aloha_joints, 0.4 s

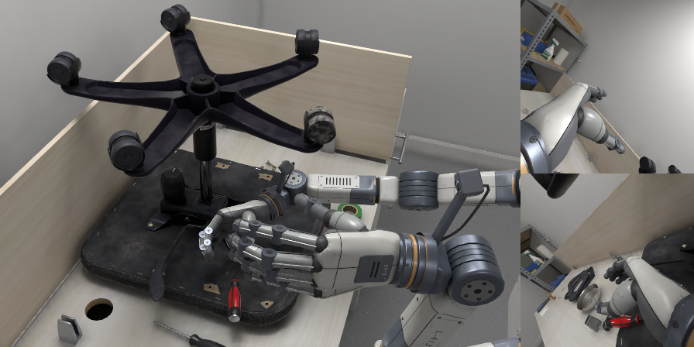R joints 63 9 -44 31 123 -47 -8, 639 34 178, -12 96 -24, 99 14 5, 51, tips 15 14 125, 21 79 126, 4 81 125, -12 81 121, -28 80 109. L joints 72 25 10 121 10 -99 75, 468 314 580, 94 -33 -7, -33 -90 -28, 96, tips 15 12 123, 21 -106 124, 4 -106 125, -13 -107 122, -28 -104 102. Torso joints 500. Camera 344 779 1033, 23 -74 -63, -95 -32 3
[1.263, 0.429, 0.176, 2.115, 0.182, -1.724, 1.305, 1.00, 0.015, 0.012, 0.123, 0.021, -0.106, 0.124, 0.004, -0.106, 0.125, -0.013, -0.107, 0.122, -0.028, -0.104, 0.102, 1.098, 0.158, -0.759, 0.543, 2.145, -0.824, -0.136, 0.53, 0.015, 0.014, 0.125, 0.021, 0.079, 0.126, 0.004, 0.081, 0.125, -0.012, 0.081, 0.121, -0.028, 0.080, 0.109, 0.500]

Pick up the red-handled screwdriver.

[1.260, 0.429, 0.178, 2.116, 0.182, -1.723, 1.305, 1.00, 0.015, 0.012, 0.123, 0.021, -0.106, 0.124, 0.004, -0.106, 0.125, -0.013, -0.107, 0.122, -0.028, -0.104, 0.102, 1.161, 0.233, -1.015, 0.752, 1.960, -0.714, 0.040, 0.46, 0.015, 0.017, 0.125, 0.021, 0.077, 0.126, 0.004, 0.077, 0.125, -0.012, 0.077, 0.121, -0.028, 0.079, 0.110, 0.500]
